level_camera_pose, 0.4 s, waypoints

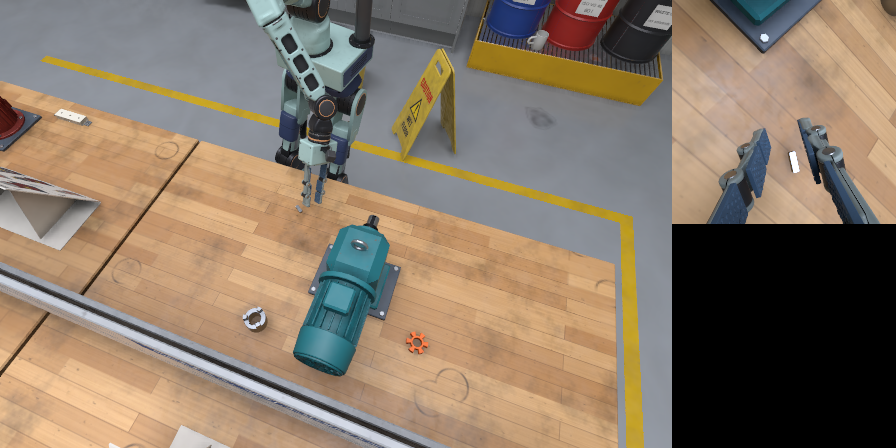R -69 932 658, -13 87 -48, -74 -40 -54, 34. Base. Camera 1018, 0 86 52, 100 0 0
R483733414487587452426460446034 B500500500

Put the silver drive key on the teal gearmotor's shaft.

R471736419516590461415493448034
